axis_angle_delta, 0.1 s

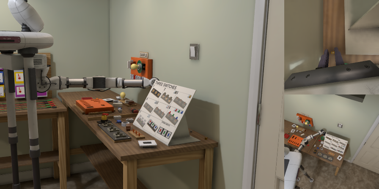R 837 -496 887, 8 -45 -89, -98 12 -15, 19. Base. Camera -575 -1770 1348, 67 72 -17, 73 -68 1

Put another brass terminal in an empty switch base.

position: -0.1 -0.1 -0.6; rotation: 0.03 -0.01 -1.00 0.7
